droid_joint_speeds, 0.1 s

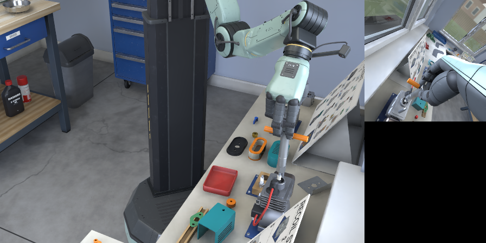R joints -9 35 89 -32 -98 45, 746 2 325, 4 -2 -100, 67 -74 4, 11, tips 19 42 148, 31 71 149, 7 72 150, -13 52 68. Torso joints 789. Camera 1486 -505 887, -80 27 -53, 31 95 0

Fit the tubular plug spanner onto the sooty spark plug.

[-0.01, 0.02, -0.20, -0.04, -0.01, 0.21, 1.00, 0.000, 0.000, 0.000, 0.000, 0.000, 0.000, 0.000, 0.000, 0.000, 0.000, 0.000, 0.000, 0.000]
